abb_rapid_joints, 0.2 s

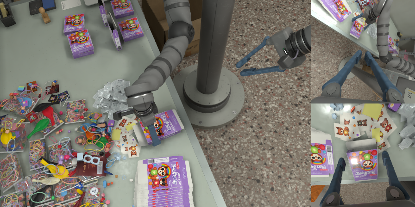R joints 46 -10 36 69 99 133 169, 612 -337 38, -2 3 -100, -92 -39 1, 124. L joints 67 16 -42 80 131 -118 46, 567 -23 326, -16 -66 -73, -72 -44 55, 10. Camera 1079 -239 1013, -51 -6 -86, 2 100 -8
T_ROB_R: MoveAbsJ [46.4,-10.0,36.0,68.9,99.1,133.2,168.8], vmax, fine, tool0;
T_ROB_R: g_MoveTo 124.0;
T_ROB_L: MoveAbsJ [66.8,16.3,-42.0,79.9,131.3,-117.8,45.8], vmax, fine, tool0;
T_ROB_L: g_MoveTo 10.4;

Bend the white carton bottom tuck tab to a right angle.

T_ROB_R: MoveAbsJ [45.6,-10.0,36.5,67.8,102.2,129.2,171.7], vmax, fine, tool0;
